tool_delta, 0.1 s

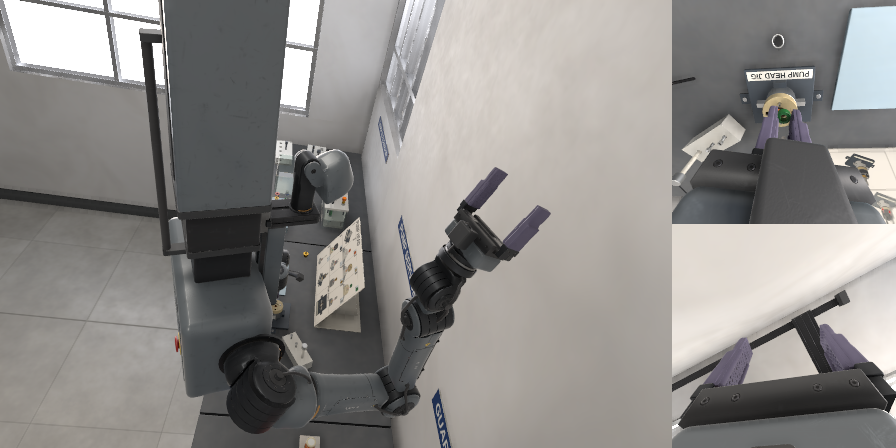R 341 328 546, 36 -92 14, -32 2 95, 94. L -20 1293 1123, 0 100 0, 22 0 97, 19. Base. Camera 1398, 11 62 78, 99 -17 0

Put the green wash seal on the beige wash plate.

R500500500 L488496516499499502481 B500500500
